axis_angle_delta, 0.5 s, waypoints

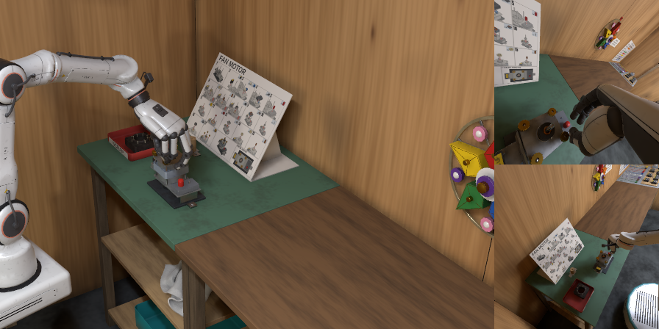R 584 -39 136, 1 -1 -100, 35 -94 1, 19, tips 21 55 172, 34 95 178, 9 95 178, -14 57 94, -30 55 85. Camera -599 -1577 1217, 61 62 -49, 72 -69 2

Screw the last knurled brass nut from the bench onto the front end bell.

position: 1.0 0.8 -0.5; rotation: 0.38 0.84 0.38 0.7; gripper: 6.2; thumb: -0.1 -4.5 0.7; index: -0.1 0.1 0.0; ring: 0.0 0.0 0.0; little: 0.0 0.0 -0.1
